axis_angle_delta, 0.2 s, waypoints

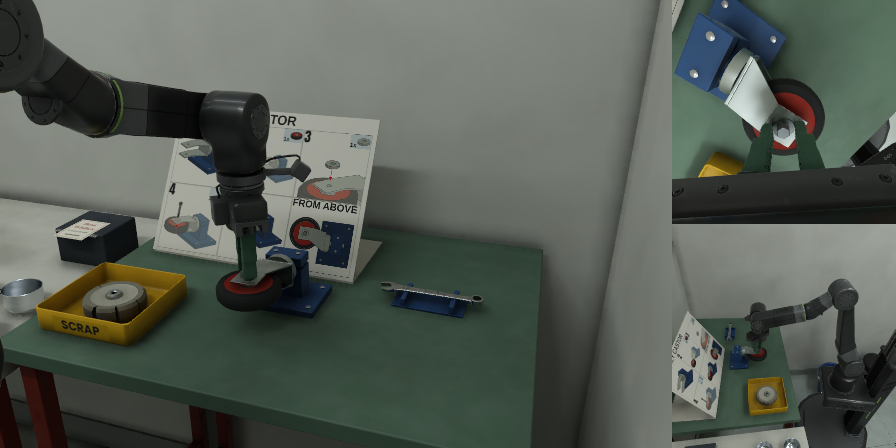R 565 12 106, 0 0 -100, -62 -78 0, 23. Base. Camera -78 -539 518, 79 48 -38, 52 -85 0

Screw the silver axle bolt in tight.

position: 0.0 0.0 0.0; rotation: 0.00 0.00 -1.00 6.8; gripper: 0.0
base: -0.1 -0.1 0.0
